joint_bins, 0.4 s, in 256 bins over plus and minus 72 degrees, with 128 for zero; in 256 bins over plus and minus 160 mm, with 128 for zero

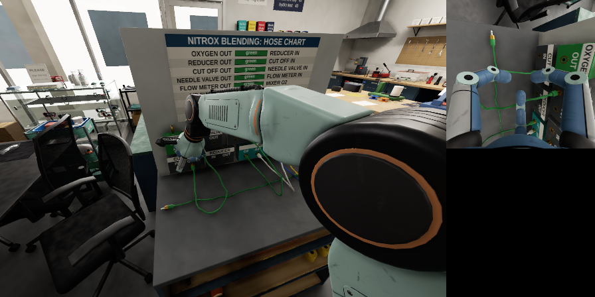R joints -15 9 83 7 49 37, 567 177 213, 43 25 -87, 83 -48 27, 36, tips 0 -26 132, 23 13 133, -22 13 133. Torso joints 149. Base. Head -17 32. Camera 68 183 562, 81 -25 -52, -30 -95 0

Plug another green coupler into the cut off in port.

135 138 127 158 137 63 64 128 128 128 128 128 128 128 128 128 128 128 128 128 128 128
